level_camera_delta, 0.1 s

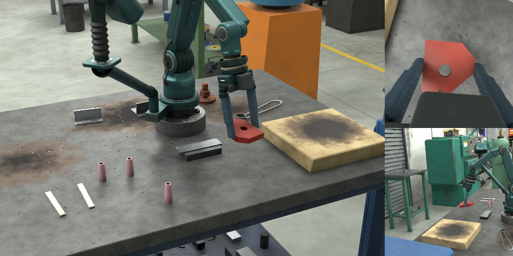R 114 553 1177, 15 97 -19, -76 -1 -65, 69. Camera 1466, -1 42 91, 100 2 0

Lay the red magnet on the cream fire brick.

R581500523495476494490
